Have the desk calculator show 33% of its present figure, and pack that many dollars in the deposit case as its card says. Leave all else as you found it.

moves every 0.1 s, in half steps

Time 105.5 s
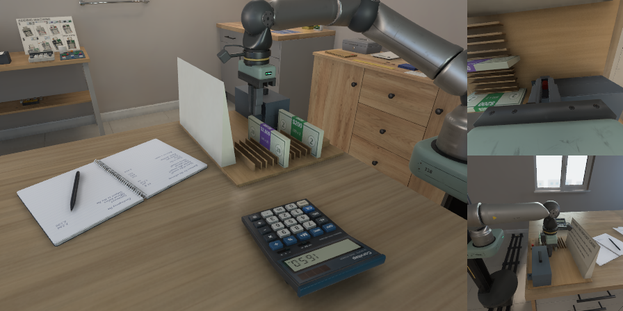C529 R513576441499600500454500589012e591519488

hold
hold
R500496500
R500486500
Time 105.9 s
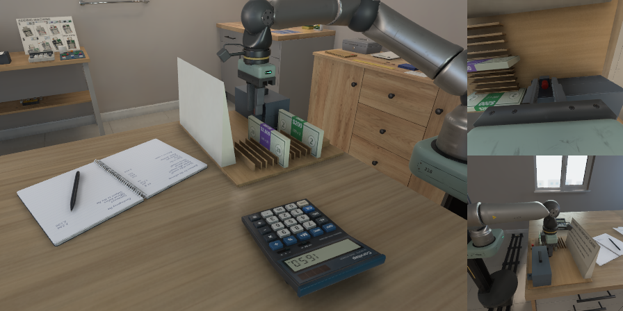C529 R513575442499600500454500589026e591519488

R500464500
R504448498
R508444496e506482492
R526458491
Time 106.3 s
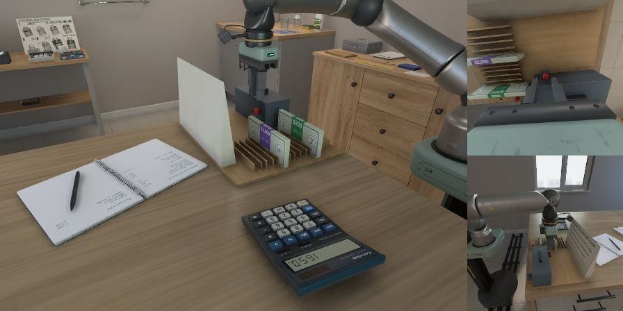C529 R514564441499600500454500589026e593515486

R557484479
R583508472
R594524468
R594536466500498498500e543492530
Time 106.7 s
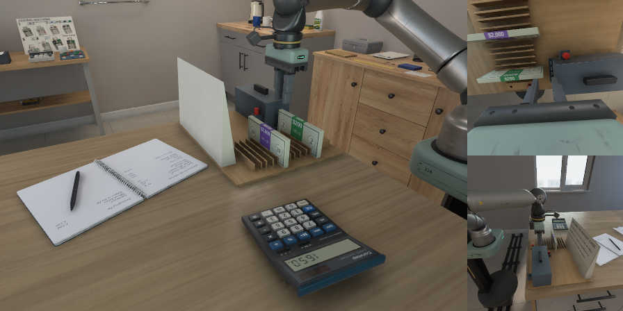C529 R532567435499600500454499589026e602510491

R590544466e533498525
R571546473
R545542484
R522532493
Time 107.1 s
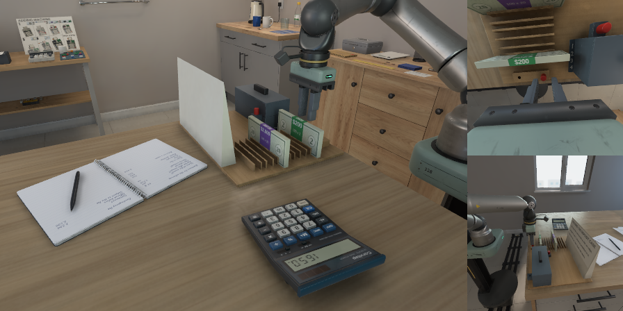C529 R545576430499600500454499589026e608510495

R508516496
hold
hold
hold
R500502500
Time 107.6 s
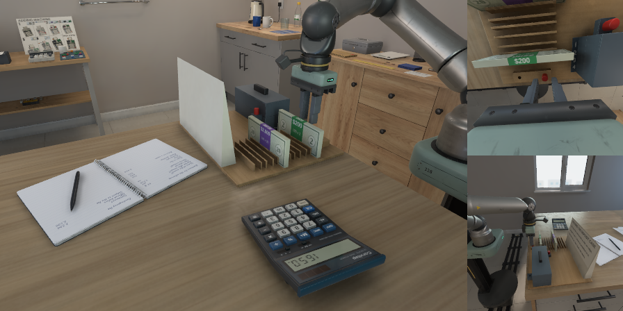C529 R546577429499600500454500589026e608510495

hold
R500500500
hold
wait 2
R500508500500502500500
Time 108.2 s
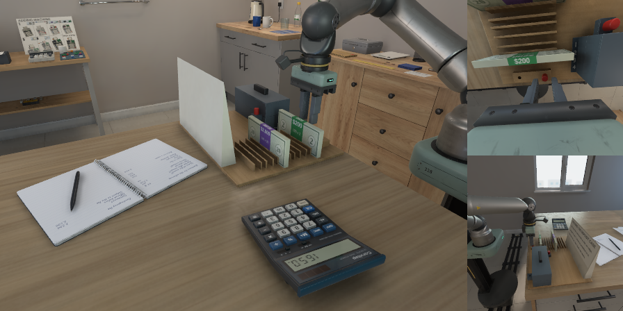C529 R546577429499600500454500589026e608510495

R502516500
R502520500
R500520500
R498514500
